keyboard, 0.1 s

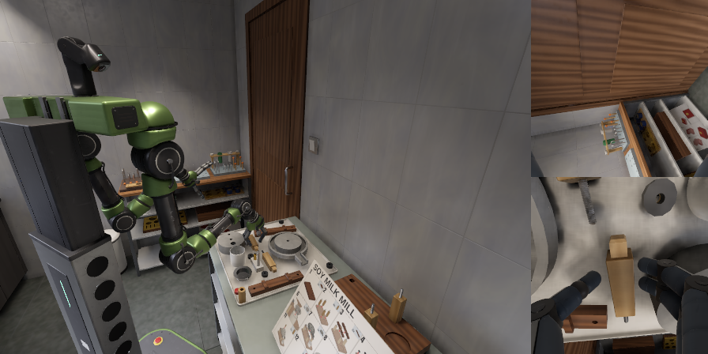R -62 757 1065, -5 99 13, -94 -1 -34, 39, tips 0 -29 146, 12 28 146, -12 28 147. L -333 524 1324, 68 33 66, -26 94 -20, 126, tips 0 103 127, 12 -102 129, -12 -102 129. Base. Camera 805, 0 36 93, 100 1 0

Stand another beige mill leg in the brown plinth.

R> a1 f4 q1 x5 thumb 0 5 0 index 0 -3 1 middle 0 -5 1
